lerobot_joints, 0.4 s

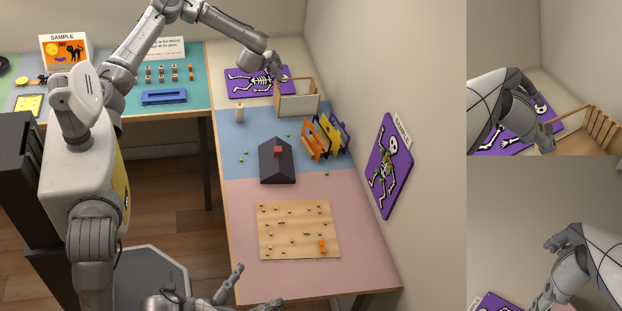R joints -9 26 54 144 -122 60 -93, 434 -403 295, 84 54 3, 54 -84 0, 104, tips 9 -10 133, 25 112 135, 7 113 135, -11 113 131. L joints 106 74 -124 88 -127 54 -37, 733 512 152, 57 -3 -82, -22 -97 -12, 19, tips 16 -26 122, 17 -75 124, 7 -47 80, -11 -44 71. Torso joints 634. Base. Camera 303 -826 1233, 12 65 -75, 98 -18 0
{"right_j1.pos": -8.9, "right_j2.pos": 26.0, "right_j3.pos": 54.0, "right_j4.pos": 144.0, "right_j5.pos": -121.6, "right_j6.pos": 59.8, "right_j7.pos": -92.8, "right_grip.pos": 100, "right_thumb_x.pos": 8.8, "right_thumb_y.pos": -9.9, "right_thumb_z.pos": 133.1, "right_index_x.pos": 24.9, "right_index_y.pos": 112.2, "right_index_z.pos": 134.9, "right_middle_x.pos": 6.5, "right_middle_y.pos": 112.7, "right_middle_z.pos": 135.3, "right_ring_x.pos": -11.4, "right_ring_y.pos": 113.1, "right_ring_z.pos": 131.4, "left_j1.pos": 106.1, "left_j2.pos": 74.3, "left_j3.pos": -123.7, "left_j4.pos": 87.9, "left_j5.pos": -126.8, "left_j6.pos": 53.8, "left_j7.pos": -37.3, "left_grip.pos": 18, "left_thumb_x.pos": 15.7, "left_thumb_y.pos": -26.2, "left_thumb_z.pos": 122.4, "left_index_x.pos": 17.3, "left_index_y.pos": -75.0, "left_index_z.pos": 123.6, "left_middle_x.pos": 6.7, "left_middle_y.pos": -46.9, "left_middle_z.pos": 80.1, "left_ring_x.pos": -10.6, "left_ring_y.pos": -43.6, "left_ring_z.pos": 71.0, "t1.pos": 634.0, "forward.pos": 0.0, "left.pos": 0.0, "turn_left.pos": 0.0}

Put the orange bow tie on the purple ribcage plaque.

{"right_j1.pos": -8.9, "right_j2.pos": 26.1, "right_j3.pos": 54.1, "right_j4.pos": 144.0, "right_j5.pos": -121.5, "right_j6.pos": 59.8, "right_j7.pos": -92.8, "right_grip.pos": 100, "right_thumb_x.pos": 8.8, "right_thumb_y.pos": -9.9, "right_thumb_z.pos": 133.1, "right_index_x.pos": 24.9, "right_index_y.pos": 112.2, "right_index_z.pos": 134.9, "right_middle_x.pos": 6.5, "right_middle_y.pos": 112.7, "right_middle_z.pos": 135.4, "right_ring_x.pos": -11.4, "right_ring_y.pos": 113.1, "right_ring_z.pos": 131.4, "left_j1.pos": 109.4, "left_j2.pos": 69.1, "left_j3.pos": -123.3, "left_j4.pos": 96.3, "left_j5.pos": -128.6, "left_j6.pos": 56.5, "left_j7.pos": -38.4, "left_grip.pos": 18, "left_thumb_x.pos": 15.9, "left_thumb_y.pos": -26.2, "left_thumb_z.pos": 122.6, "left_index_x.pos": 17.5, "left_index_y.pos": -75.3, "left_index_z.pos": 124.1, "left_middle_x.pos": 6.7, "left_middle_y.pos": -47.2, "left_middle_z.pos": 79.5, "left_ring_x.pos": -10.6, "left_ring_y.pos": -43.6, "left_ring_z.pos": 70.7, "t1.pos": 633.4, "forward.pos": 0.0, "left.pos": 0.0, "turn_left.pos": 0.0}
